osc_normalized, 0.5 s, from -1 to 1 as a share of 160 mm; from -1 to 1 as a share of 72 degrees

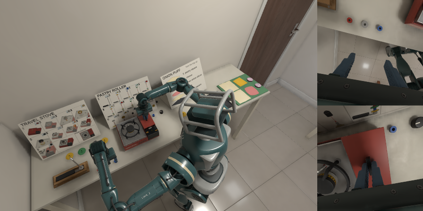R 479 -6 107, -1 0 -100, -44 -90 1, 9. L 402 397 162, 1 0 -100, -40 -92 -1, 69. Base. Camera -83 479 1101, 43 -49 -76, -79 -61 -5

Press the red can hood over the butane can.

[0.000, 0.000, 0.000, 0.000, 0.000, 0.000, 0.60, 0.000, 0.000, 0.000, 0.000, 0.000, 0.000, -0.26, 0.000, 0.000, 0.000]
